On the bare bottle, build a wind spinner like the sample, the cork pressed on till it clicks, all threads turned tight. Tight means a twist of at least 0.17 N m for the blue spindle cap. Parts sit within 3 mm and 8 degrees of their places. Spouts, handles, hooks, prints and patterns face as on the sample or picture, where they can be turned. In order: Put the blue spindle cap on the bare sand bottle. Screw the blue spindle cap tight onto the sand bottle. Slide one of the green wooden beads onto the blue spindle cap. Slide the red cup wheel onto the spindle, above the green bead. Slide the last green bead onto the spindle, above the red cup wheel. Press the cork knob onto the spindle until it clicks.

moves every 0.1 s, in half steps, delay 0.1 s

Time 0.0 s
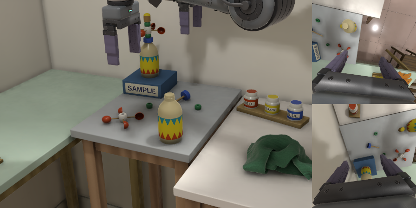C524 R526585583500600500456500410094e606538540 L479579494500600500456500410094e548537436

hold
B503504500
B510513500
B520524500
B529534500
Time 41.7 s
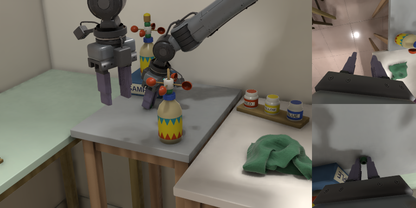C524 R488643564469594515455500411020e573538530 L476592459500600500573500569044e453490397

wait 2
R500486500
R500466500500498500500
R503440492500492500500
R504418480500486500500
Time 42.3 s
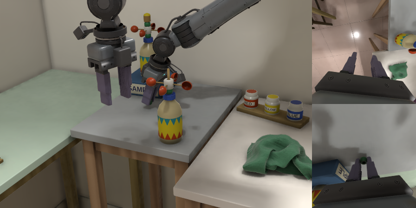C524 R488638564469594515457500410020e576538530 L476592459500600500573500569044e453490397

R510408465500484500500
R513406451499482498500
R516410442499480498500
R516414436500480500500
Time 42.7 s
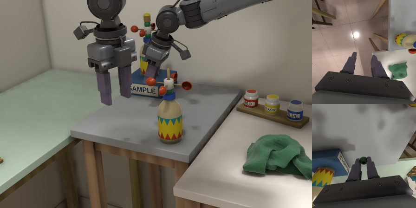C524 R491618555468594510469500405020e589539526 L476592459500600500573500569044e453490397

R518418432500480500500
R519422428499480498500
R520426422499480498500
R520430416500480500500
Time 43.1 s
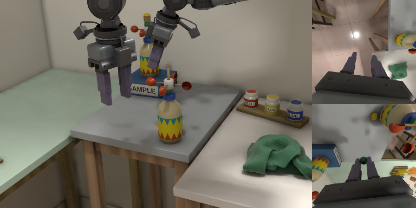C524 R495600540467594506483500401020e600539520 L476592459500600500573500569044e453490397

R522438412500480500500
R523448411500482500500
R524466408498482501500
R523486411498482501500
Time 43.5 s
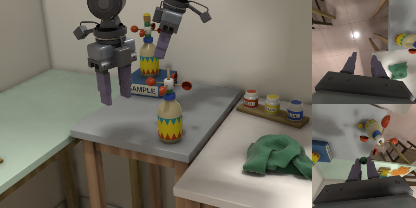C524 R500587521467594501497500400020e608537519 L476592459500600500573500569044e453490397

R518502432498486501500
R510510460500492500500
R504510480
hold
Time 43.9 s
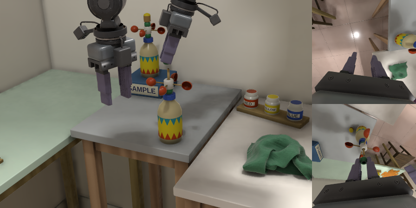C524 R504587508466594498506500400020e611535529 L476592459500600500573500569044e453490397

hold
hold
R502506499
R503514497
